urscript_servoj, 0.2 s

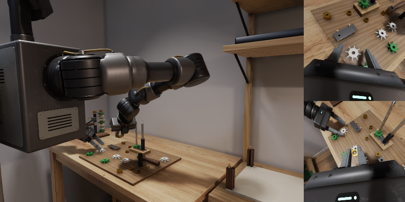R joints 96 28 -118 132 -26 -39 -65, 447 -28 153, 38 60 -71, 84 -54 -1, 19. L joints 69 52 -104 118 -19 -22 -104, 494 163 48, 41 -58 -71, -82 -57 0, 67. Torso joints 803. Base. Camera -258 -667 418, 84 53 -11, 53 -85 -2
servoj([1.6732, 0.4872, -2.0522, 2.3070, -0.4583, -0.6726, -1.1415]) # right
rq_move(212) # right
servoj([1.2111, 0.9099, -1.8078, 2.0531, -0.3330, -0.3871, -1.8093]) # left
rq_move(100) # left
set_torso([0.803])
set_base([0.000, 0.000, 0.0000])

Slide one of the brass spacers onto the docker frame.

servoj([1.8850, 0.2842, -2.0895, 2.2667, -0.6996, -0.7423, -0.5175]) # right
rq_move(228) # right
servoj([1.2111, 0.9119, -1.8074, 2.0545, -0.3331, -0.3861, -1.8100]) # left
set_base([0.000, 0.000, 0.0001])
